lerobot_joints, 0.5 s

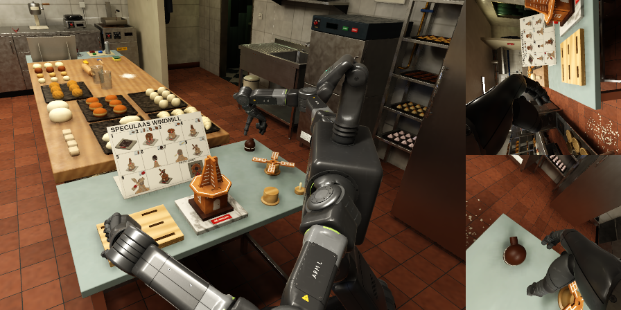R joints 102 79 -109 73 -108 102 -53, 343 -654 120, 8 12 -99, -70 -70 -14, 86, tips 15 -4 125, 24 98 125, 7 97 126, -10 40 66, -22 39 59. L joints 52 78 -42 99 117 -49 -94, 515 359 236, 73 -2 -68, -5 99 -9, 23, tips 15 -28 124, 24 -65 125, 6 -66 126, -10 -40 66, -21 -39 59. Torso joints 333. Base. Camera 116 848 812, 19 -86 -48, -97 -24 4
{"right_j1.pos": 101.9, "right_j2.pos": 79.1, "right_j3.pos": -108.6, "right_j4.pos": 73.5, "right_j5.pos": -107.6, "right_j6.pos": 102.4, "right_j7.pos": -53.0, "right_grip.pos": 90, "right_thumb_x.pos": 14.8, "right_thumb_y.pos": -3.9, "right_thumb_z.pos": 124.6, "right_index_x.pos": 24.1, "right_index_y.pos": 97.7, "right_index_z.pos": 125.1, "right_middle_x.pos": 6.6, "right_middle_y.pos": 96.9, "right_middle_z.pos": 125.7, "right_ring_x.pos": -9.7, "right_ring_y.pos": 40.0, "right_ring_z.pos": 65.9, "right_little_x.pos": -21.7, "right_little_y.pos": 39.3, "right_little_z.pos": 59.4, "left_j1.pos": 52.5, "left_j2.pos": 77.7, "left_j3.pos": -42.0, "left_j4.pos": 99.0, "left_j5.pos": 116.7, "left_j6.pos": -48.6, "left_j7.pos": -94.1, "left_grip.pos": 24, "left_thumb_x.pos": 15.3, "left_thumb_y.pos": -27.9, "left_thumb_z.pos": 124.4, "left_index_x.pos": 23.6, "left_index_y.pos": -65.4, "left_index_z.pos": 125.2, "left_middle_x.pos": 5.9, "left_middle_y.pos": -65.8, "left_middle_z.pos": 125.7, "left_ring_x.pos": -10.2, "left_ring_y.pos": -40.2, "left_ring_z.pos": 66.1, "left_little_x.pos": -21.1, "left_little_y.pos": -39.4, "left_little_z.pos": 59.4, "t1.pos": 333.4, "forward.pos": 0.0, "left.pos": 0.0, "turn_left.pos": 0.0}

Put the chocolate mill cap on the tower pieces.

{"right_j1.pos": 94.6, "right_j2.pos": 69.8, "right_j3.pos": -111.5, "right_j4.pos": 59.3, "right_j5.pos": -109.8, "right_j6.pos": 97.1, "right_j7.pos": -53.3, "right_grip.pos": 89, "right_thumb_x.pos": 14.9, "right_thumb_y.pos": -3.8, "right_thumb_z.pos": 124.7, "right_index_x.pos": 24.0, "right_index_y.pos": 96.9, "right_index_z.pos": 126.0, "right_middle_x.pos": 6.5, "right_middle_y.pos": 97.1, "right_middle_z.pos": 125.7, "right_ring_x.pos": -9.7, "right_ring_y.pos": 39.9, "right_ring_z.pos": 65.9, "right_little_x.pos": -21.5, "right_little_y.pos": 39.3, "right_little_z.pos": 59.5, "left_j1.pos": 52.4, "left_j2.pos": 77.7, "left_j3.pos": -42.0, "left_j4.pos": 99.0, "left_j5.pos": 116.8, "left_j6.pos": -48.6, "left_j7.pos": -94.1, "left_grip.pos": 24, "left_thumb_x.pos": 15.2, "left_thumb_y.pos": -28.0, "left_thumb_z.pos": 124.4, "left_index_x.pos": 23.5, "left_index_y.pos": -65.4, "left_index_z.pos": 125.2, "left_middle_x.pos": 5.8, "left_middle_y.pos": -65.9, "left_middle_z.pos": 125.7, "left_ring_x.pos": -10.3, "left_ring_y.pos": -40.0, "left_ring_z.pos": 66.0, "left_little_x.pos": -21.5, "left_little_y.pos": -39.5, "left_little_z.pos": 58.7, "t1.pos": 333.4, "forward.pos": 0.2, "left.pos": 0.0, "turn_left.pos": 0.0}
